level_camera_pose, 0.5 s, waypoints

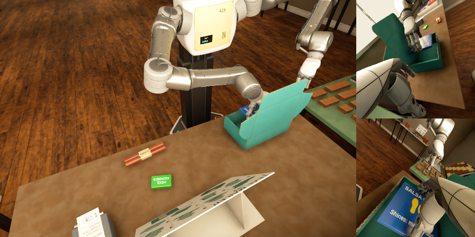R 328 680 711, 4 100 2, 90 -4 43, 104, tips 8 -19 128, 25 118 132, 6 117 135, -12 117 130. L 553 658 847, 0 100 0, 56 0 83, 59, tips 10 0 134, 16 -103 135, 7 -47 80, -11 -44 72. Base. Camera 1595, -5 70 71, 100 8 0
R582670428504600502590496543104t500500500i500500500m500500500r500500500 L638665462500600500556500583059t500500500i500500500m500500500r500500500 B500500500

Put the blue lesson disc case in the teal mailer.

R582683429t496510502i500495502m500489501r500493502 Li500501500
